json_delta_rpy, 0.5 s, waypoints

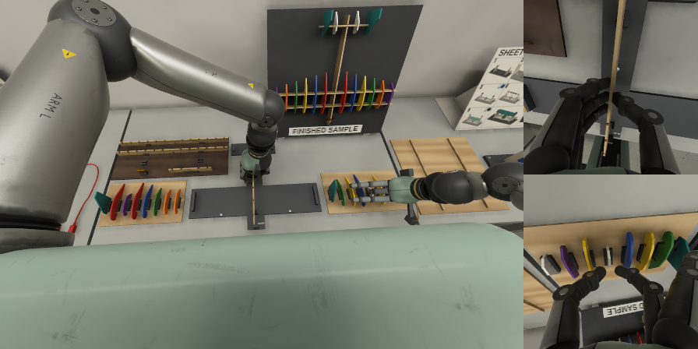R 341 -414 55, 34 14 -93, -5 99 14, 12, tips 0 -16 145, 23 101 130, 0 14 146, -23 102 130. L 425 6 59, -3 14 -99, -1 -99 -14, 0, tips 0 9 144, 23 -7 146, 0 -7 146, -23 -7 146. Base. Camera 116 -7 682, 45 -2 -89, -6 -100 0

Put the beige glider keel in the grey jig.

{"right": {"position": {"x": 0.1, "y": 0.2, "z": 0.1}, "thumb": {"thumb_x": 0.0, "thumb_y": -0.5, "thumb_z": 0.3}, "index": {"index_x": 0.0, "index_y": 1.6, "index_z": -1.5}, "middle": {"middle_x": 0.0, "middle_y": 0.3, "middle_z": 0.1}, "ring": {"ring_x": 0.0, "ring_y": 1.0, "ring_z": -0.9}}, "left": {"position": {"x": -0.5, "y": -3.3, "z": -4.6}, "rotation": {"roll": -0.1, "pitch": -1.4, "yaw": 0.0}, "thumb": {"thumb_x": 0.0, "thumb_y": -18.7, "thumb_z": -10.0}, "index": {"index_x": 0.0, "index_y": 10.8, "index_z": -4.7}, "middle": {"middle_x": 0.0, "middle_y": 11.0, "middle_z": -4.8}, "ring": {"ring_x": 0.0, "ring_y": 11.3, "ring_z": -5.0}}}
